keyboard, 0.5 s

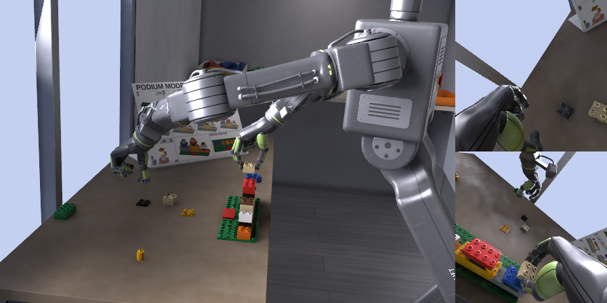R 89 428 1401, 0 100 0, -99 0 10, 26, tips 15 27 124, 24 68 125, 6 68 125, -10 43 56, -22 42 51. L -222 469 1314, 0 100 1, 80 1 -60, 28, tips 16 -17 107, 16 -77 108, 6 -43 74, -10 -41 66, -21 -39 60. Base. Camera 1293, 2 27 96, 100 -6 0

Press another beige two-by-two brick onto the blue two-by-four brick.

R> d5 f5 w1 x15
